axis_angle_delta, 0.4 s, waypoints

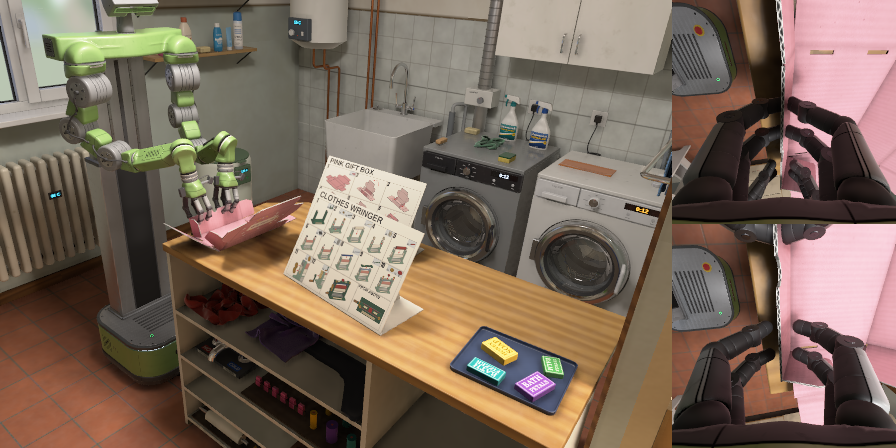R 471 -60 907, 14 8 -99, 99 -4 14, 21, tips 18 -20 145, 18 18 145, -18 17 145, -18 -19 145. L 475 58 903, 14 -17 -98, 99 -4 15, 0, tips 19 8 143, 18 -4 142, -18 -5 142, -18 7 142. Base. Camera 1943 -1141 1739, -56 71 -43, 78 63 4

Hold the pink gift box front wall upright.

right position: 0.1 0.2 -0.5; rotation: 0.33 -0.78 0.53 0.2; gripper: 0.0; thumb: 0.0 1.0 -0.1; index: 0.0 -1.1 -0.3; middle: 0.0 -1.2 -0.3; ring: 0.0 1.2 -0.2
left position: -0.1 0.1 -0.6; rotation: 0.16 0.93 -0.32 0.8; thumb: 0.0 -2.0 -1.1; index: 0.0 3.1 -2.3; middle: 0.0 2.9 -2.0; ring: 0.0 -3.5 -2.6
